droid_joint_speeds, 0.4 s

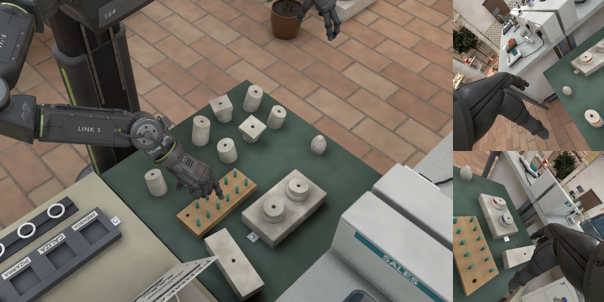R joints 84 58 -106 108 47 -40 46, 547 -211 174, 8 -4 -100, 91 41 6, 61, tips 13 -11 103, 13 89 104, 5 37 62, -9 33 56, -18 33 50. L joints -31 128 20 123 70 -40 71, 499 273 317, 0 0 -100, -100 0 0, 81, tips 13 11 103, 20 -89 104, 5 -90 105, -8 -33 55, -18 -33 50. Torso joints 753. Base. Camera 998 -637 1067, -42 48 -77, 76 66 0

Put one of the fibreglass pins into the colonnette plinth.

[-0.02, 0.00, 0.01, -0.01, 0.08, -0.05, 0.06, 0.24, 0.000, 0.000, 0.000, 0.000, 0.000, 0.000, 0.000, 0.000, 0.000, 0.000, 0.000, 0.000, 0.000, 0.000, 0.000, 0.00, 0.00, 0.00, 0.00, 0.00, 0.00, 0.00, 0.00, 0.000, 0.000, 0.000, 0.000, 0.000, 0.000, 0.000, 0.000, 0.000, 0.000, 0.000, 0.000, 0.000, 0.000, 0.000, 0.000, 0.000, 0.000, 0.000]
